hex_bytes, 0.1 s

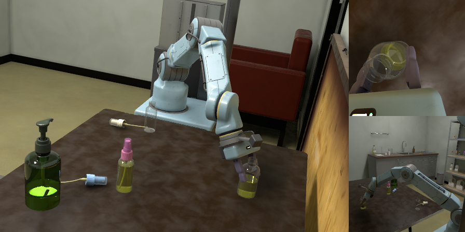R 244 528 981, 39 82 -41, -73 0 -69, 46. Base. Camera 588, 4 36 93, 99 -11 0

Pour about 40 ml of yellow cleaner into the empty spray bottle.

800800800800800800639800800800
